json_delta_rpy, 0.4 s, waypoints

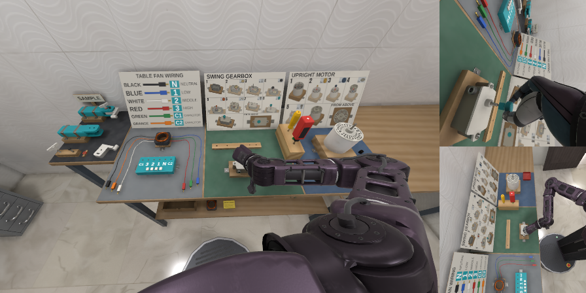R 422 -221 939, 44 -51 -74, 77 64 2, 8, tips 13 25 104, 13 54 105, 6 38 53, -9 36 47, -18 35 43. Base. Head -17 52. Camera 122 -25 1450, 59 -18 -79, -29 -96 0

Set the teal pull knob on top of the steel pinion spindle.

{"arm": {"position": {"x": -0.1, "y": -0.6, "z": -6.7}, "rotation": {"roll": 0.8, "pitch": -0.8, "yaw": 0.0}, "grip": 0.00, "thumb": {"thumb_x": 2.0, "thumb_y": 11.0, "thumb_z": -3.0}, "index": {"index_x": 1.6, "index_y": -9.4, "index_z": -2.6}, "middle": {"middle_x": 0.0, "middle_y": 0.0, "middle_z": -0.1}, "ring": {"ring_x": -0.2, "ring_y": 0.2, "ring_z": -0.4}, "little": {"little_x": 0.5, "little_y": -0.8, "little_z": 0.7}}, "base": {"forward": -0.3, "left": -0.1, "turn_left": 0.0}}
